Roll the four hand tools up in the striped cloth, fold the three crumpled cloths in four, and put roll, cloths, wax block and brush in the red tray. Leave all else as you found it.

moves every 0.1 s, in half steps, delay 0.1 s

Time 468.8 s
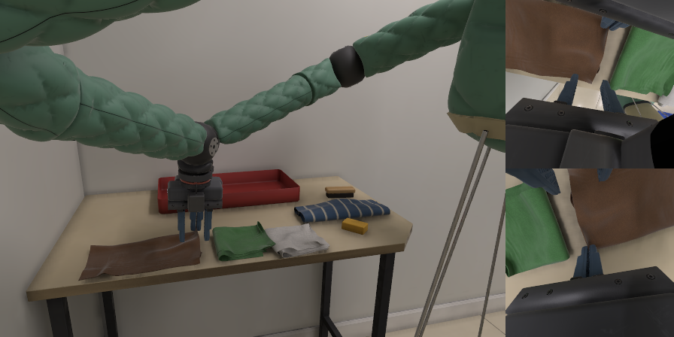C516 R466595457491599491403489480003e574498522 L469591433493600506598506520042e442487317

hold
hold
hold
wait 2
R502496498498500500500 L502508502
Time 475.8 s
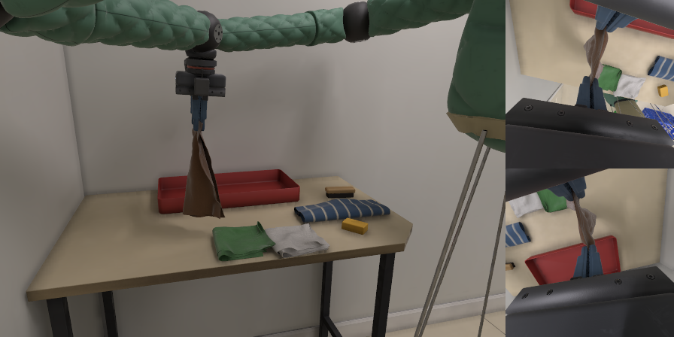C516 R466535490496599486402493480003e588465543 L471535468492600505598507521003e434476348

R544494524 L545494522502500498500e501506541
R553498520500500498500 L554496518
R556500516500500498500e531498518 L556498516500500498500
R556500516501500496500e528498515 L558500517
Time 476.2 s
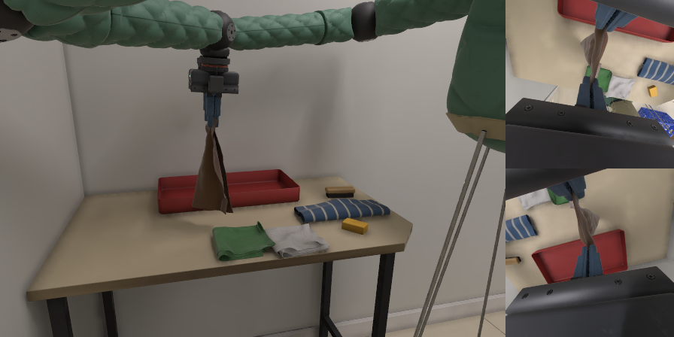C516 R476535496497599486402494480003e597464549 L480535473493600506598506521003e435477356

R556500518 L556500516500500498500
R556502516500500498500 L556500516
R554502516500500498500 L552502514500500498500
R548502513503500496500 L551504511501500496500
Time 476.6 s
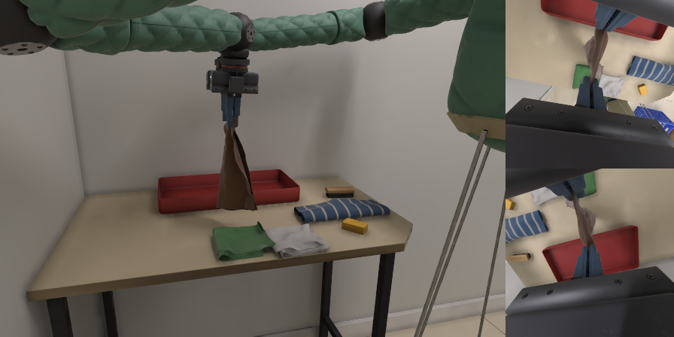C516 R487535499499599487402496480003e606464554 L492535477494600506598504521003e436481364

R543506508 L545506508501500496500
R541508507500500498500 L541506507501500496500
R539508507501500496500e519502507 L539506507
R537508507 L539508507500500498500
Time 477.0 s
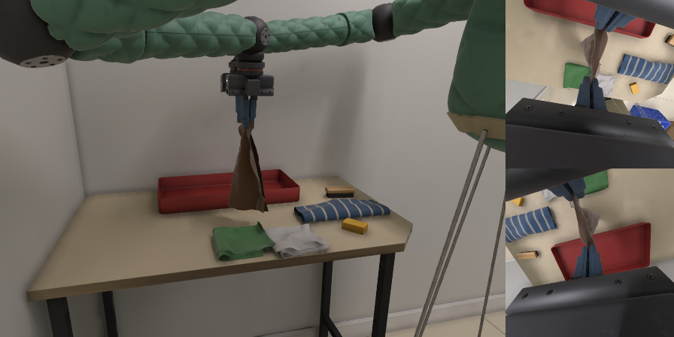C516 R496537502501599487402498480003e613464556 L501537479497600506598501521003e437484370

R530506505500498498500 L532506504500500498500e506510521
R522504504 L522502502500500498500e503502515
R514500502 L512500502
L506498499
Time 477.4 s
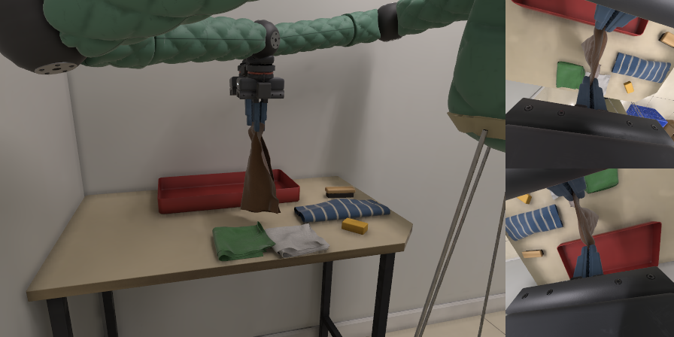C516 R502539503502599487402499479003e616464557 L507539481498600507598500521003e438485372

hold
hold
hold
hold
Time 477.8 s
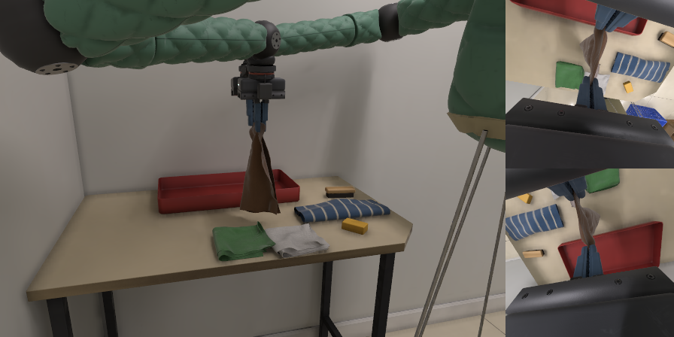C516 R502539503502599487402500479003e617464557 L507539481499600507598500521003e438485372

hold
hold
hold
hold
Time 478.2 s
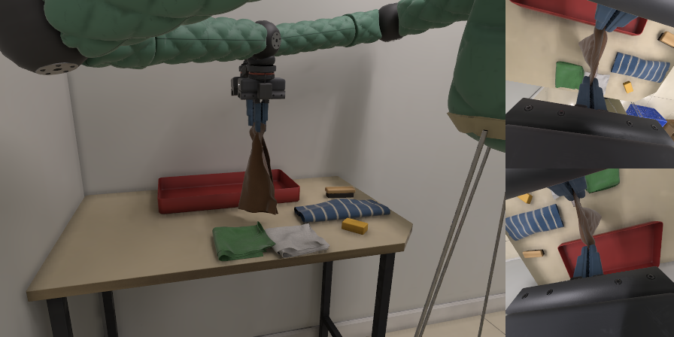C516 R502539503502599487402499479003e617464557 L507539481499600507598500521003e438485372

hold
hold
hold
hold
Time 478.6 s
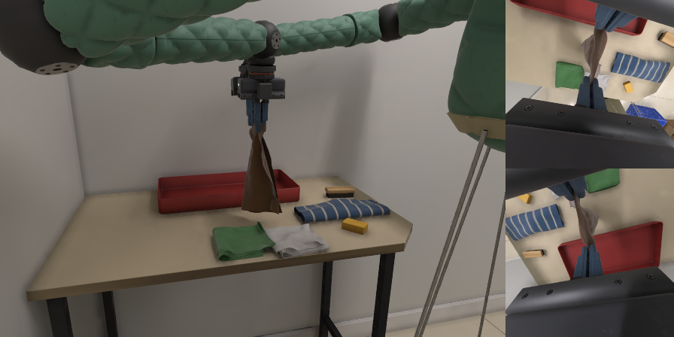C516 R502539503502599487402500479003e617464557 L507539481499600507598500521003e438485372

hold
hold
hold
hold
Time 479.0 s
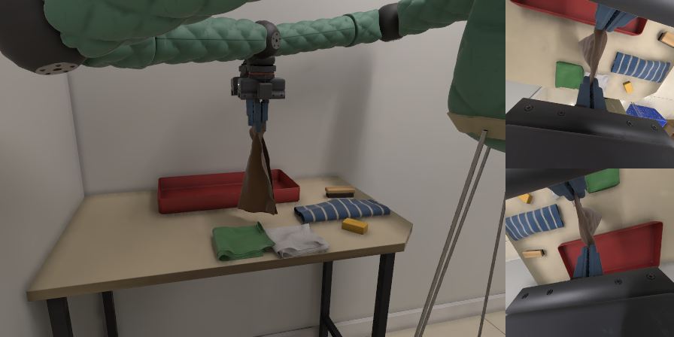C516 R502539503502599487402500479003e617464557 L507539481499600507598500521003e438485372

hold
hold
hold
hold
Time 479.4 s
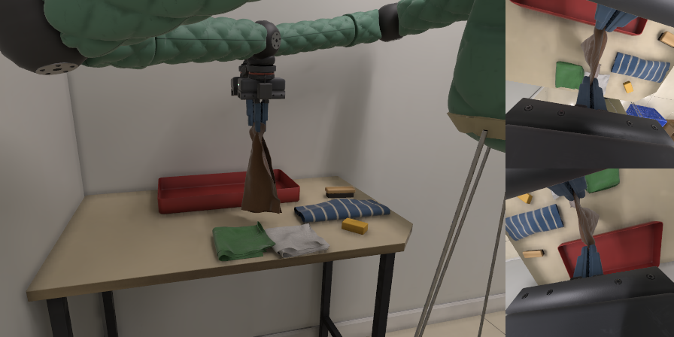C516 R502539503502599487402500479003e617464557 L507539481499600507598500521003e438485372

hold
hold
hold
hold
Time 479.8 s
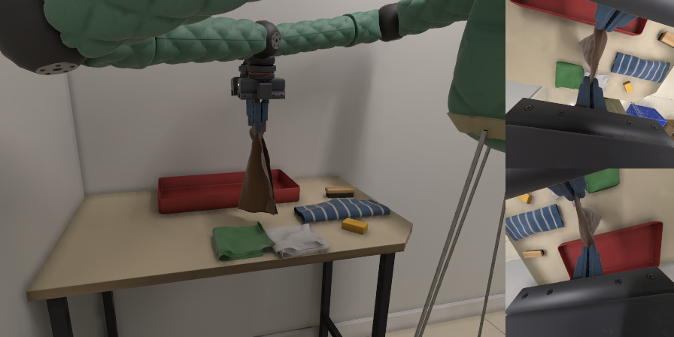C516 R502539503502599487402500479003e617464557 L507539481499600507598500521003e438485372

hold
hold
hold
hold
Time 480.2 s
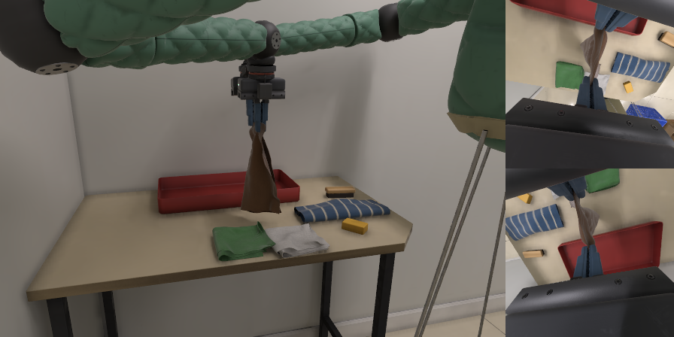C516 R502539503502599487402500479003e617464557 L507539481499600507598500521003e438485372

hold
hold
hold
hold
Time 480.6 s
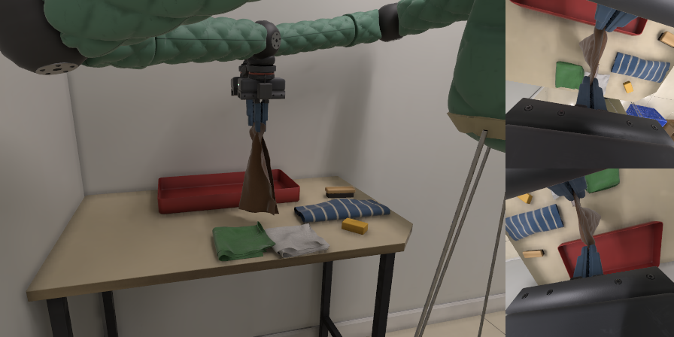C516 R502539503502599487402500479003e617464557 L507539481499600507598500521003e438485372

hold
hold
hold
hold
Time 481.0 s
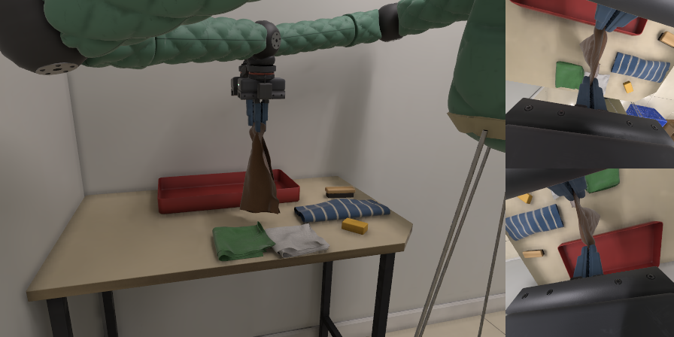C516 R502539503502599487402500479003e617464557 L507539481499600507598500521003e438485372

hold
hold
hold
hold
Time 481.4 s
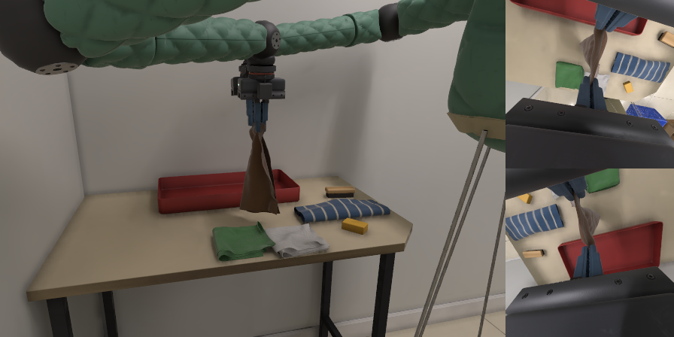C516 R502539503502599487402500479003e617464557 L507539481499600507598500521003e438485372

hold
R498502500 L498500498
R492506499 L492506497
R487510496 L487510496
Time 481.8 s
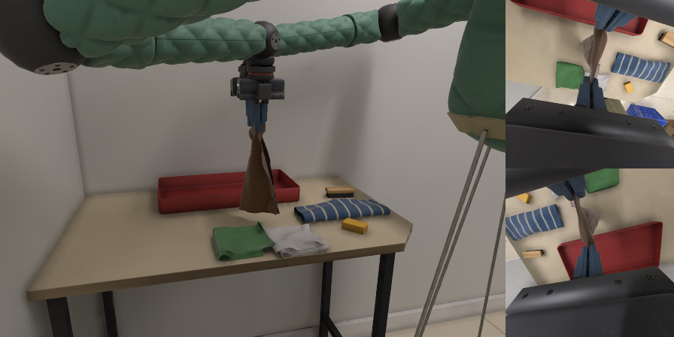C516 R501540503502599487402500479003e615465557 L506540480499600507598500521003e438485371

R483512495 L483512495
R479514494 L479514494
R477514494 L477514494
R475516493 L473514493
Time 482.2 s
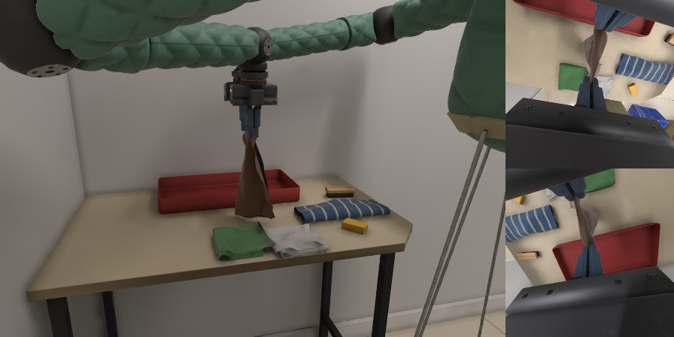C516 R496544501502599487402500479003e610467555 L500544479499600507598500521003e438486367

R471514493 L473512493
R469514492 L471512493
R470514495 L469514490
R471514493 L471514491
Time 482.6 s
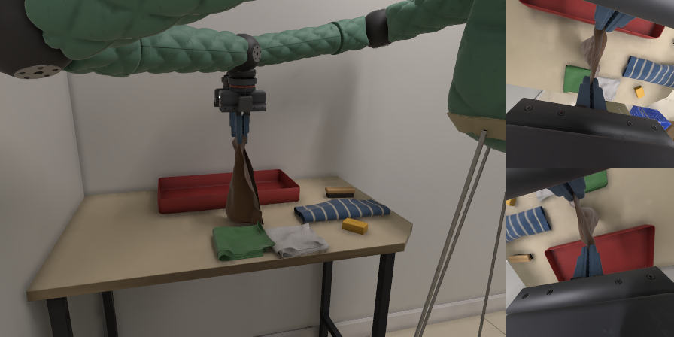C516 R489547500502599487402500479003e606469552 L494547478499600507598500521003e437486363

R471514493 L471514493
R473514493e461512479 L471514493
R474516495 L475516493
R474518495 L477516494
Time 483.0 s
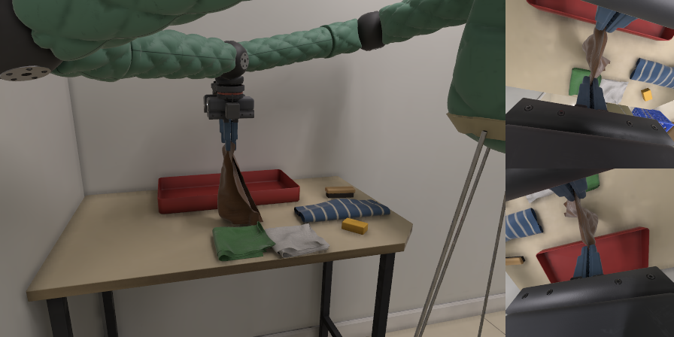C516 R481551499502599487402500479003e597472548 L486551476499600507598500521003e437487358

R477520494 L477518494
R476518496 L475518493e501500494
R477518494502500500500 L477518494
R477520494 L477518494
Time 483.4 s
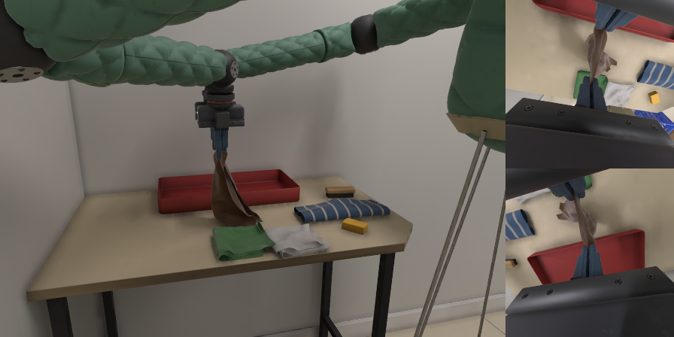C516 R475556497503599487402500479003e592475544 L480556475499600507598500521003e437486354

R477520494 L477520494
R477520494 L477520494
R478520496 L477518494
R476520496 L477520494
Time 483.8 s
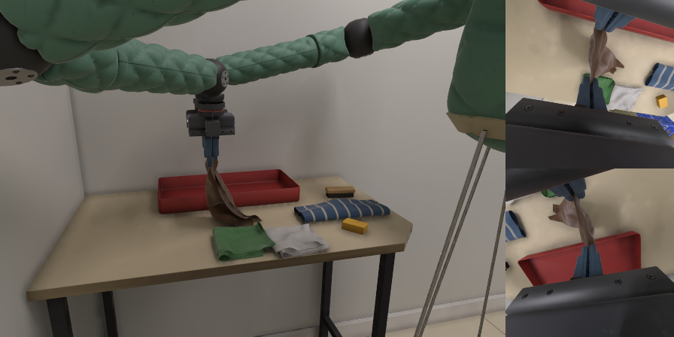C516 R470561496503599488402500479003e588477541 L475561474499600507598500521003e437487352

R476520496 L477520494
R477522494 L477522494
R477524494 L477524494
R477524494e461516467 L477524492
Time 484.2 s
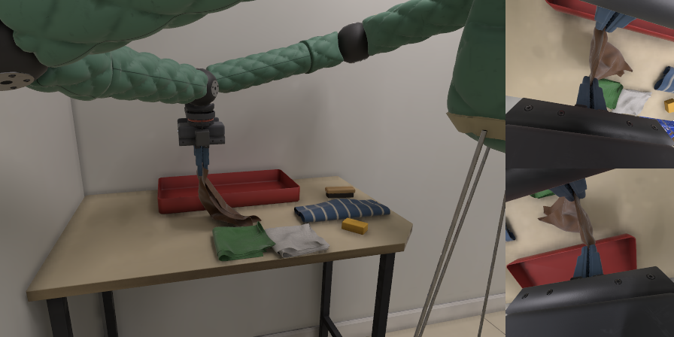C516 R464567495503599488402500479003e582482535 L468567473499600507598500521003e438489349

R475526493 L477524492
R474524495 L475524493
R477524494 L477524494e501504504
R482518497 L483518495
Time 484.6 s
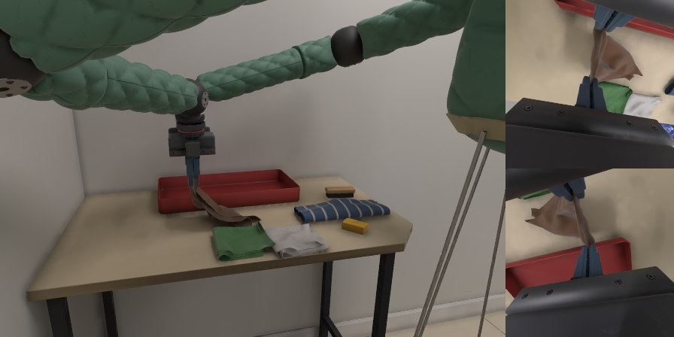C516 R457573493503599488402500479003e576484530 L463574471499600507598500521003e438490347

R489512496 L487510496
R496504499 L494502497
R502498500
hold
